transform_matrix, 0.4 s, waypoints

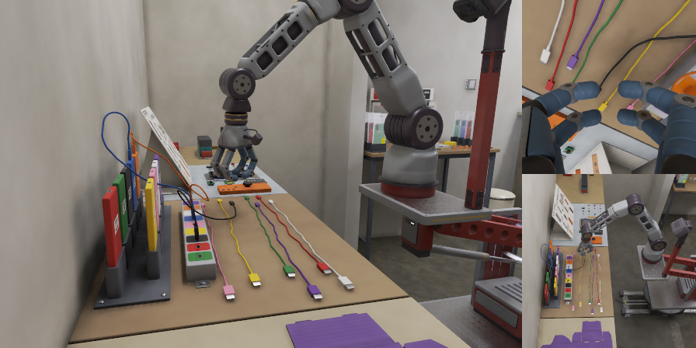R 852 15 89, 2 -10 -99, 83 56 -4, 19, tips 18 -17 130, 18 17 130, -18 17 131, -18 -17 131. Base. Camera 1008 977 310, -23 -95 -21, -97 23 0
matrix: -0.562 0.827 0.020 0.852 0.822 0.561 -0.101 0.015 -0.095 -0.041 -0.995 0.089; gripper: 0.019; thumb: 0.018 -0.017 0.130; index: 0.018 0.017 0.130; middle: -0.018 0.017 0.131; ring: -0.018 -0.017 0.131
base: 0.000 0.000 0.000

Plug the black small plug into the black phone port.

matrix: -0.107 0.994 -0.019 0.849 0.989 0.109 0.095 -0.007 0.097 -0.009 -0.995 0.029; middle: -0.018 0.018 0.130; ring: -0.018 -0.017 0.130
